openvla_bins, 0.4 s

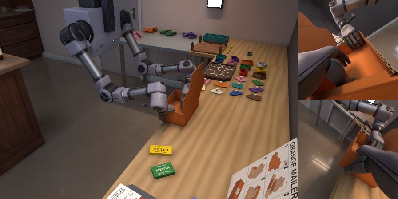R 76 111 1204, 1 81 58, 43 -53 73, 9, tips 16 49 124, 23 72 125, 5 75 125, -13 71 121, -34 74 109. L 207 40 1302, -9 97 21, 26 -18 95, 46, tips 16 -17 124, 23 -78 125, 5 -78 125, -14 -78 122, -35 -78 109. Base. Camera 1551, 0 -86 -51

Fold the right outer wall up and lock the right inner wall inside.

157 136 114 128 128 128 1 128 128 128 128 128 128 128 128 128 128 128 128 128 128 128 156 136 115 128 128 128 124 128 128 128 128 128 128 128 128 128 128 128 128 128 128 128 128 128 128
